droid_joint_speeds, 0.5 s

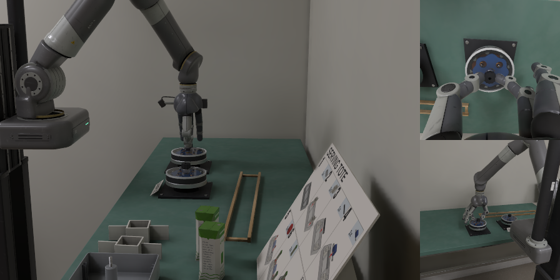R joints 6 33 42 116 161 -49 159, 481 236 93, 0 2 -100, 2 100 2, 20, tips 0 -23 176, 30 95 177, 0 20 178, -30 95 176. Torso joints 793. Base. Camera 641 -1629 519, -5 97 -22, 100 5 0

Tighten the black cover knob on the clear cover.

[0.05, 0.02, 0.04, -0.01, 0.01, -0.02, -0.12, 0.84, 0.000, -0.048, 0.020, 0.000, 0.000, 0.000, 0.000, 0.072, 0.033, 0.000, 0.000, 0.000, 0.000, 0.000, 0.000, 0.000]
